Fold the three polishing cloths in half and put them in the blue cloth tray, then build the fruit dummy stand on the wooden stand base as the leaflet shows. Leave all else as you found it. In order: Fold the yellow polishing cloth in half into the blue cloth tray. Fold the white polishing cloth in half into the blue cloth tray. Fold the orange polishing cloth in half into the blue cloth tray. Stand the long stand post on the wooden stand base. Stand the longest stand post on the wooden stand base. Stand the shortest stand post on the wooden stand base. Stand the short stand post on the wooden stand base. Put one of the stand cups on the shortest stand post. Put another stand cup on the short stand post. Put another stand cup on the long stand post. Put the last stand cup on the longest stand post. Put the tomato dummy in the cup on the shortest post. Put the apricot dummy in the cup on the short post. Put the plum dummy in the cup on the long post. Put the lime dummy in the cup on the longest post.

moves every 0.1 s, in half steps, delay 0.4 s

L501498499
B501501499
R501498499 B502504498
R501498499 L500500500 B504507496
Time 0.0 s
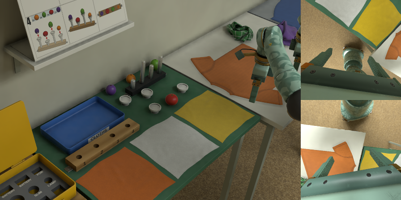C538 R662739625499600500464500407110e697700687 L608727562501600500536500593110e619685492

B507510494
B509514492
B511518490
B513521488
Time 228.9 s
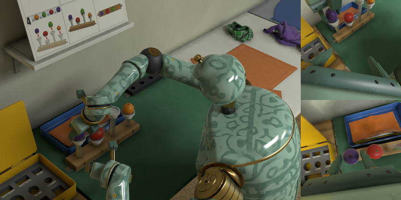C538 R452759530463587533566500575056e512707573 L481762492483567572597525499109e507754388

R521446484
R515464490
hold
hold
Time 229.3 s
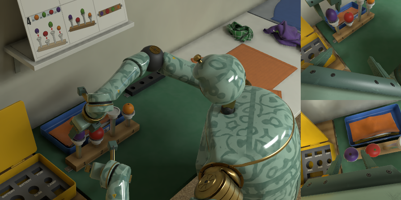C538 R454754529463587533566500575059e513704572 L481762492483567572597525499109e507754388

hold
R515494516
R533488535501500501506
R544486549
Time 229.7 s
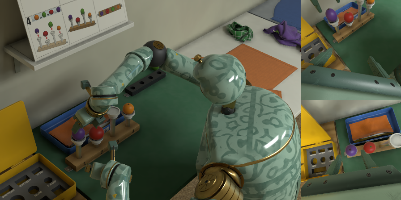C538 R457747526463587533566500575059e514699571 L481762492483567572597525499109e507754388

R550490557
R554494564
R558496569
R560498570
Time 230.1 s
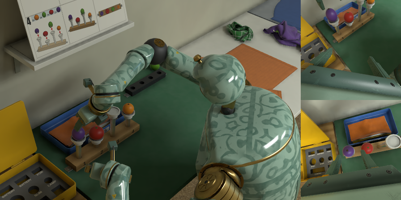C538 R460746530462586533566500575065e516697575 L481762491483567572597525499109e507754388

R560500570
R558502571
R558502571500502497503
R558502571
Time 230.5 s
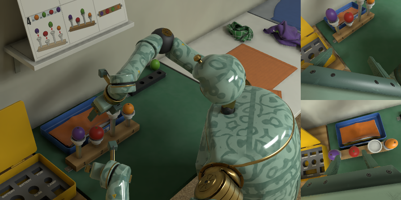C538 R470744543462586533566500575065e522695590 L481762492483567572597525499109e507754388

R557504573
R554506575
R549508577
R546510579
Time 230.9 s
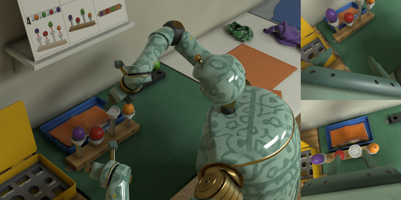C538 R482745558462586533566500575068e533695606 L481762492483567572597525499109e507754388

R542512580
R539514580
R538516582
R536516583500500500500
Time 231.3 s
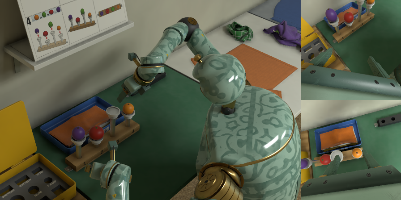C538 R493746574462586533566500575068e548698619 L481762492483567572597525499109e507754388

R535516581
R535514581
R536514580
R536514580
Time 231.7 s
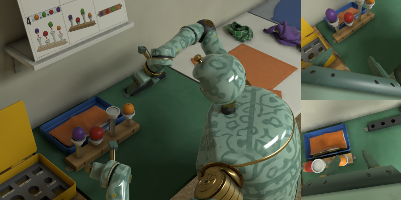C538 R501749591462586533566500575068e567705630 L481762492483567572597525499109e507754388

R535514581
R535516581
R535516581
R533516583
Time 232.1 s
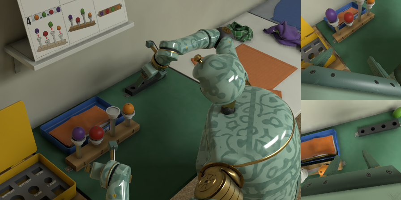C538 R509753608462587533566500575068e586715634 L481762492483567572597525499109e507754388

R530516583
R525516582
R520518583500500500503
R519518585
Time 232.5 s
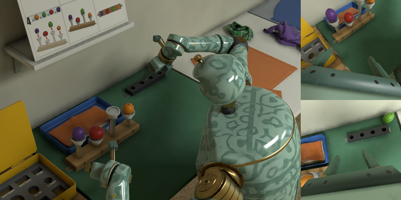C538 R516756626462587533566500575068e603724633 L481762492483567572597525499109e507754388

R518520586e516514491
R516518587e509514495
R515518586
R516520585
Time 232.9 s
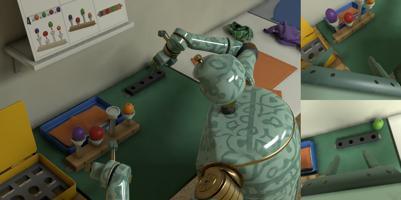C538 R521760644462587533566500575071e612728630 L481762492483567572597525499109e507754388

R516522585
R512524583
R507528577
R502534565
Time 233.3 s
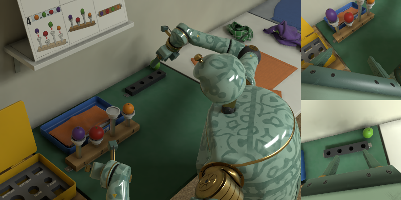C538 R524764663463587532566500575071e615730629 L481762492483567572597525499109e508754388

R497540554
R493540538
R491534526
R494518514
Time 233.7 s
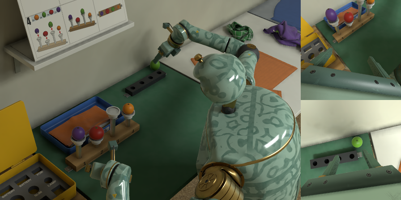C538 R527770680463587532566500575071e612729630 L481762492483567572597525499109e508754388

R497506503
hold
hold
R499504501
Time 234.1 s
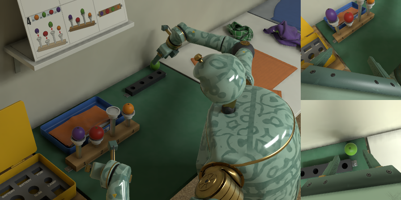C538 R526778689463587533566500575071e607727632 L481762492483567572597525499109e508754388

R496508504
R491514505
R491518505500500500497
R493520507
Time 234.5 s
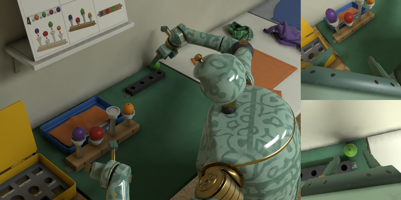C538 R526779690463587533566500575071e607727632 L481762492483567572597525499109e508754388

R491522508
R491522508
R491520508
R494514505
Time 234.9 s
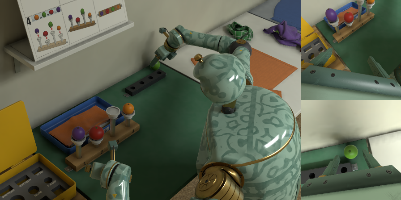C538 R524782691463587533566500575068e604726632 L481762492483567572597525499109e508754388

R496508501
R500504500
hold
hold
